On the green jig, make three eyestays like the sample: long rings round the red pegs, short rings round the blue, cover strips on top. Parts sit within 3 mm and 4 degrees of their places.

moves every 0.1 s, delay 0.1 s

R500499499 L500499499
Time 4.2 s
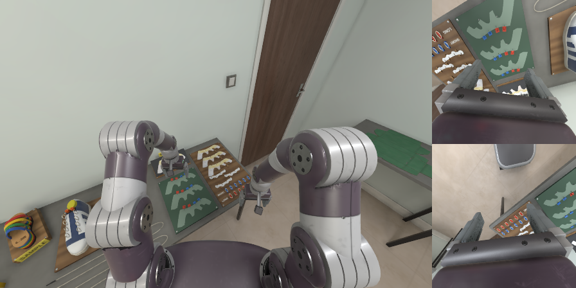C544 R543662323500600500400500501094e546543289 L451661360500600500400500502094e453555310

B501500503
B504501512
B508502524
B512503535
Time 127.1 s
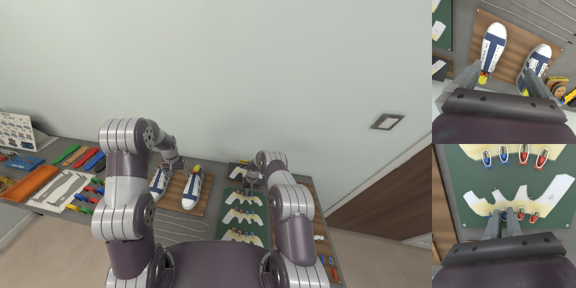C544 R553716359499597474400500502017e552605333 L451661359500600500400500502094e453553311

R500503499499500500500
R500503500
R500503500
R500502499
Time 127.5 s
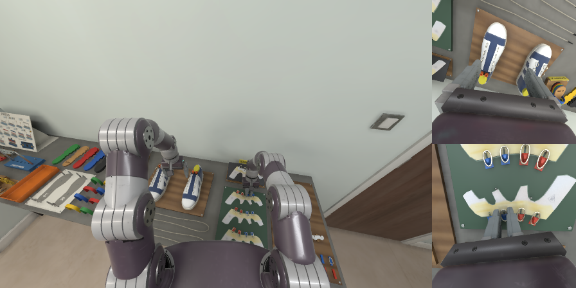C544 R553718360499596472400499502017e552607333 L451661359500600500400500502094e453553311

R500501499
hold
R500500499
hold
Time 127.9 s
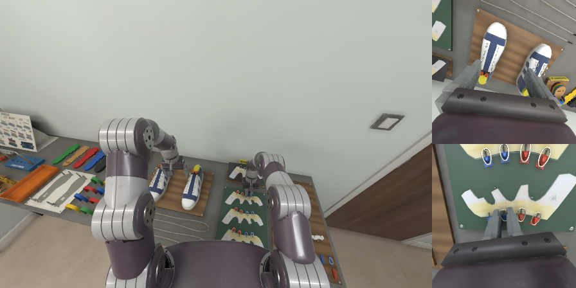C544 R553718360499596472400499502017e552608334 L451661359500600500400500502094e453553311

hold
R500499499500500500505
hold
hold
hold
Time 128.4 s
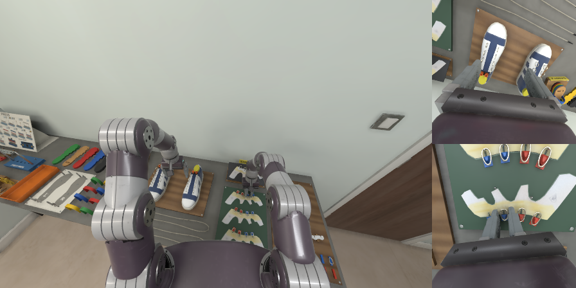C544 R553718360499596472400499502022e552608334 L451661359500600500400500502094e453553311

R500498499
R500493499
R501487498
R504484494
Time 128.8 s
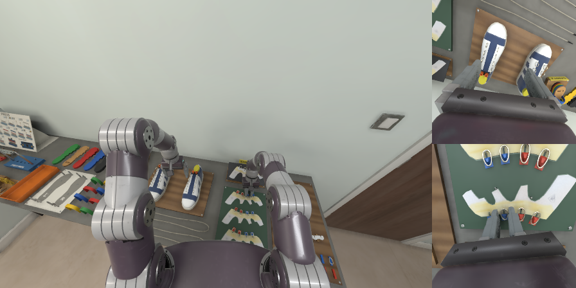C544 R553716359499596472400499502022e552605333 L451661359500600500400500502094e453553311

R510483489501501500500
R519486481502501500500
R527490473502501500500
R534495467503502499500
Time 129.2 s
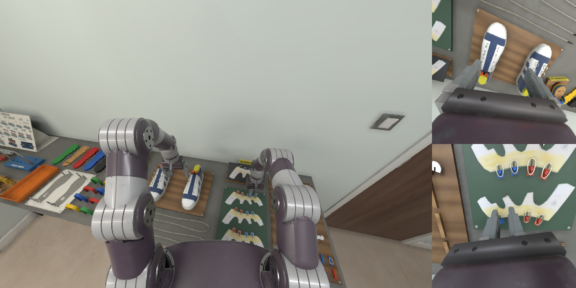C544 R561710352498597474400499503022e558595329 L451661359500600500400500502094e453553311

R538498463503503499500
R539499461503503499500
R539500462503502499500
R539500462504502499500
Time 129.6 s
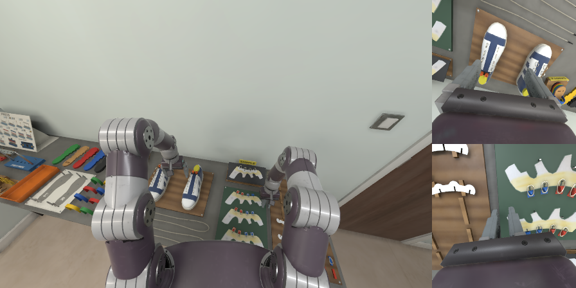C544 R578710336498598480400500507022e570589322 L451661359500600500400500502094e453553311

R539500461504502499500
R539500461503502499500
R539500462503502499500
R539500462503502499500
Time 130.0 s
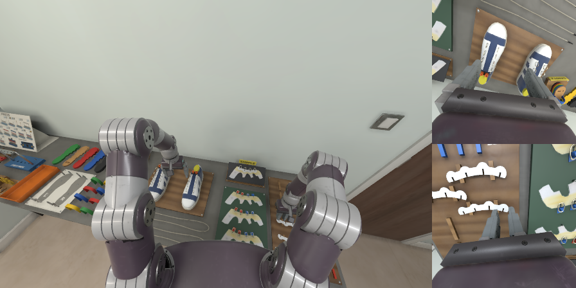C544 R595710320498599486401499510022e586586312 L451661359500600500400500502094e453553311

R539500463503502498500
R539500463503502498500
R540500463504503499500
R540500462504503499500
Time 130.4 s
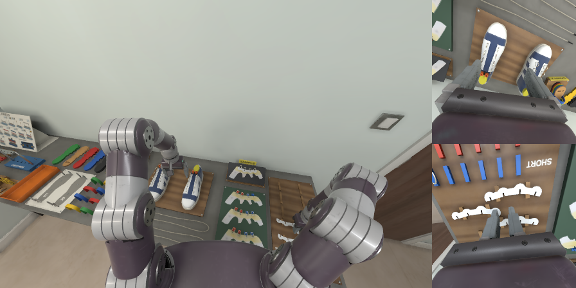C544 R612710304498600492401499514022e600585298 L451661359500600500400500502094e453553311

R540501462503502499500
R541503463503502498500
R540505463503502498500
R535507467502502499500
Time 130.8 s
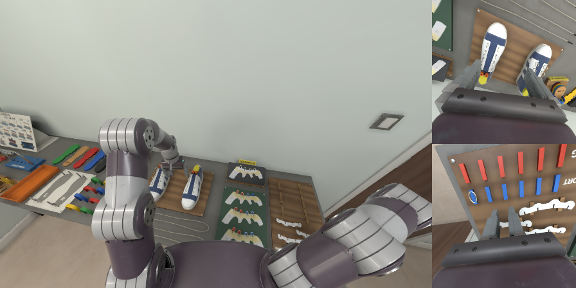C544 R629712288499600497401500517022e613587283 L451660360500600500400500502094e452553311

R530508473502502499500
R521509481
R512509488501501499500
R505508494
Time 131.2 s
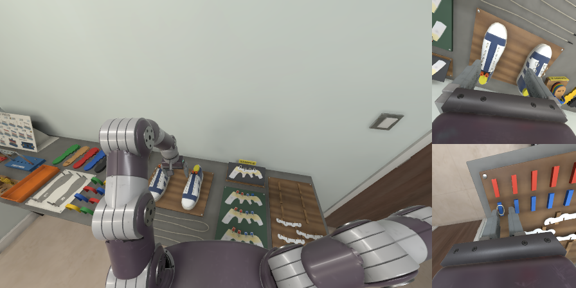C544 R638716279499600500402499519022e619592274 L451660360500600500400500502094e452553312

R502507498
R500506499
R500504499
hold
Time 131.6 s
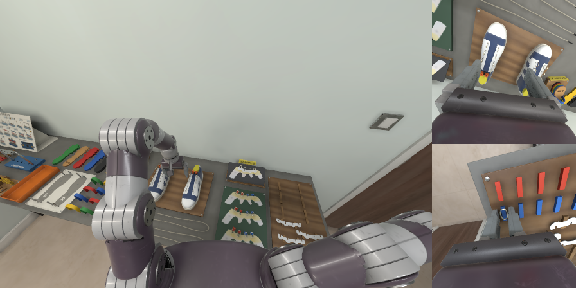C544 R639719279500600500402500520022e620595274 L451661360500600500400500502094e452553312

hold
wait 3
R498499500
hold
hold
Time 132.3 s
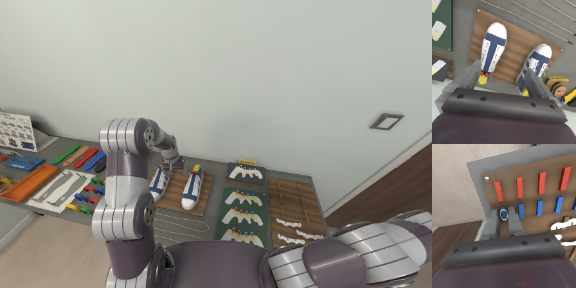C544 R639720279500600500402500520022e619595274 L451661360500600500400500502094e452553312

hold
R499499499500500500493
hold
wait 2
R499496499
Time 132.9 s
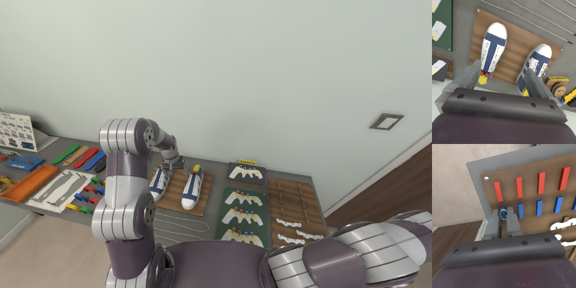C544 R639720279500600500402500520017e620595274 L451661360500600500400500502094e452553312

R499490499
R497484502
R493481506
R486483513500499500500
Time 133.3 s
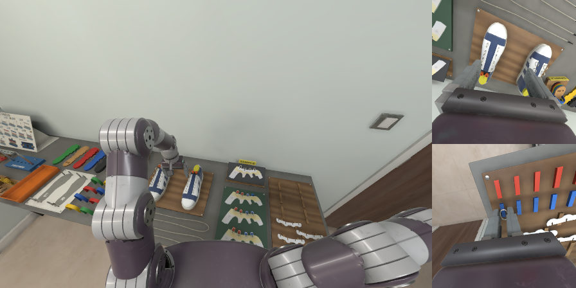C544 R637714280500600500402500520017e617589275 L451660360500600500400500502094e452553312

R478486521500498500500
R471491528500497500500
R467495533500497500500
R464498536500498500500
